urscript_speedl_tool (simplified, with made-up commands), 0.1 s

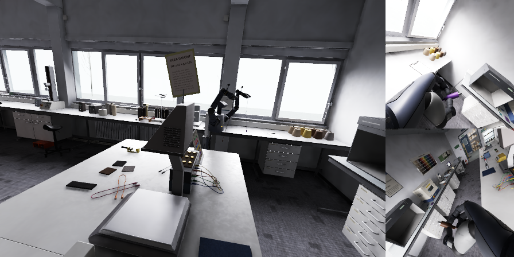R 569 89 2025, 92 38 -7, -11 10 -99, 2, tips 17 34 106, 19 57 108, 6 44 64, -10 43 56, -22 42 51. L 925 89 2620, 46 38 -80, -84 -11 -53, 1, tips 17 -35 106, 19 -57 108, 6 -45 62, -10 -43 56, -22 -42 51. Base. Camera 761, 2 25 97, 100 -7 0

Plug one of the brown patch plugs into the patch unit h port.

right: speedl(in_tool([0.000, 0.000, 0.000, 0.00, 0.00, 0.00]), a=5)
right: rq_move(255)
right: set_thumb([0.000, 0.000, 0.000])
right: set_index([0.000, 0.000, 0.000])
right: set_middle([0.000, 0.000, 0.000])
right: set_ring([0.000, 0.000, 0.000])
right: set_little([0.000, 0.000, 0.000])
left: speedl(in_tool([0.000, 0.000, 0.000, 0.00, 0.00, 0.00]), a=5)
left: rq_move(255)
left: set_thumb([0.013, 0.001, 0.015])
left: set_index([0.000, 0.000, 0.000])
left: set_middle([0.000, 0.000, 0.000])
left: set_ring([0.000, 0.000, 0.000])
left: set_little([0.000, 0.000, 0.000])
set_base([0.293, -0.004, -0.35])
